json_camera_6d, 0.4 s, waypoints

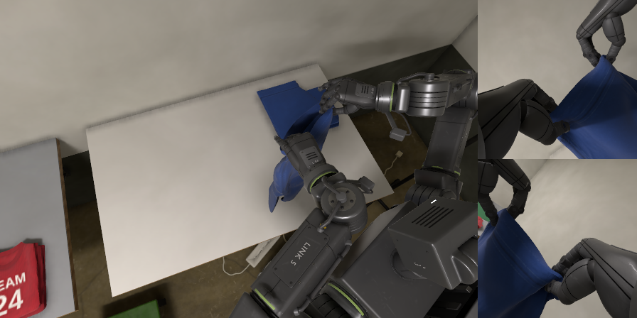R 202 -118 667, -48 20 85, -82 -44 -36, 1, tips 13 26 103, 18 40 105, 3 39 106, -11 38 102, -23 70 92. L 124 -26 627, -19 -8 98, 31 94 13, 0, tips 14 -27 103, 18 -39 104, 3 -38 105, -10 -38 102, -24 -73 93. Base. Camera 1080, 1 -40 -92
{"right": {"position": [0.202, -0.118, 0.667], "rotation": [-0.304, 0.873, -0.382, -0.821, -0.443, -0.360], "gripper": 0.001, "thumb": [0.013, 0.026, 0.103], "index": [0.018, 0.040, 0.105], "middle": [0.003, 0.039, 0.106], "ring": [-0.011, 0.038, 0.102], "little": [-0.023, 0.070, 0.092]}, "left": {"position": [0.124, -0.026, 0.627], "rotation": [0.933, -0.325, 0.154, 0.307, 0.942, 0.134], "gripper": 0.000, "thumb": [0.014, -0.027, 0.103], "index": [0.018, -0.039, 0.104], "middle": [0.003, -0.038, 0.105], "ring": [-0.010, -0.038, 0.102], "little": [-0.024, -0.073, 0.093]}, "base": [0.000, 0.000, 0.000]}

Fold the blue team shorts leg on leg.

{"right": {"position": [0.203, -0.120, 0.668], "rotation": [-0.304, 0.873, -0.382, -0.821, -0.443, -0.359], "gripper": 0.000, "thumb": [0.019, 0.065, 0.079], "index": [0.014, 0.015, 0.089], "middle": [0.005, 0.026, 0.097], "ring": [-0.011, 0.039, 0.102], "little": [-0.023, 0.070, 0.092]}, "left": {"position": [0.124, -0.028, 0.628], "rotation": [0.931, -0.331, 0.156, 0.311, 0.941, 0.136], "gripper": 0.000, "thumb": [0.018, -0.065, 0.080], "index": [0.014, -0.015, 0.090], "middle": [0.005, -0.026, 0.097], "ring": [-0.011, -0.038, 0.102], "little": [-0.023, -0.073, 0.093]}, "base": [-0.013, 0.014, -0.056]}
